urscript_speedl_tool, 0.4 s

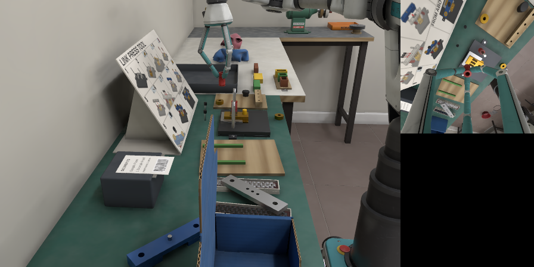R 58 315 1075, 6 99 -9, 99 -7 -9, 14, tips 0 -13 198, 12 7 198, -12 7 199. Base. Camera 480, -1 43 90, 100 2 0

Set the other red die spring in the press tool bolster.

speedl(in_tool([-0.126, 0.056, 0.026, -0.07, 0.00, -0.53]), a=5)
rq_move(255)
set_thumb([0.000, 0.000, 0.000])
set_index([0.000, 0.000, 0.000])
set_middle([0.000, 0.000, 0.000])
set_base([0.000, 0.000, 0.000])
